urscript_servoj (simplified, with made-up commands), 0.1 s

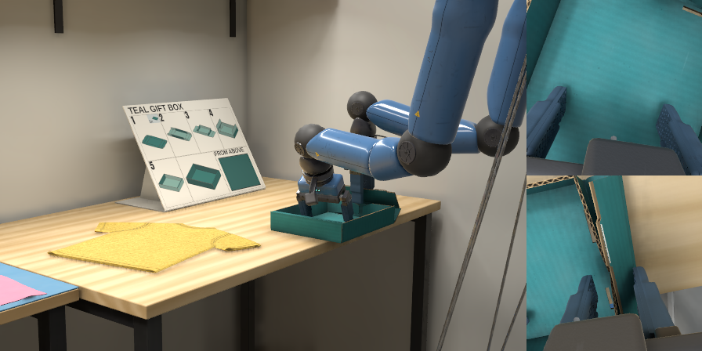R joints -6 3 103 -3 -107 12, 449 -187 54, 0 -6 -100, -12 -99 6, 39. L joints -22 9 85 25 -82 -65, 469 -42 20, 4 -47 -88, -100 -7 0, 93. Torso joints 700. Base. Camera -302 1498 414, 52 -84 -17, -85 -53 0
right: servoj([-0.1134, 0.0592, 1.7932, -0.0608, -1.8623, 0.2124])
right: rq_move(150)
left: servoj([-0.3796, 0.1566, 1.4831, 0.4425, -1.4259, -1.1392])
left: rq_move(3)
set_torso([0.700])
set_base([0.000, 0.000, 0.0000])

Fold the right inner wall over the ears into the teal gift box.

right: servoj([-0.0918, 0.0620, 1.7961, 0.0267, -1.8555, 0.2154])
right: rq_move(142)
left: servoj([-0.3841, 0.1504, 1.4636, 0.4372, -1.4011, -1.1474])
left: rq_move(0)
set_torso([0.699])
set_base([0.000, 0.000, 0.0004])
